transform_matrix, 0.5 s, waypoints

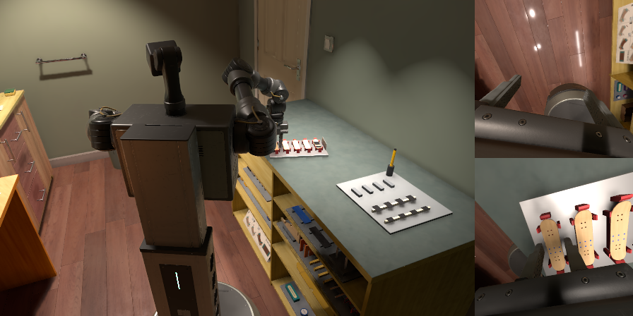R 560 -310 884, 0 0 -100, 13 -99 0, 36. L 550 313 734, 0 0 -100, 0 -100 0, 110. Camera -863 -307 1650, 85 11 -51, 11 -99 -4
right matrix: 0.992 0.127 -0.001 0.560 0.127 -0.992 0.002 -0.310 -0.001 -0.002 -1.000 0.884; gripper: 0.036
left matrix: 1.000 0.000 -0.001 0.550 0.000 -1.000 0.000 0.313 -0.001 0.000 -1.000 0.734; gripper: 0.110

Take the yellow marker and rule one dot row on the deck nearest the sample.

right matrix: 0.992 0.126 0.000 0.559 0.126 -0.992 0.002 -0.311 0.000 -0.002 -1.000 0.913
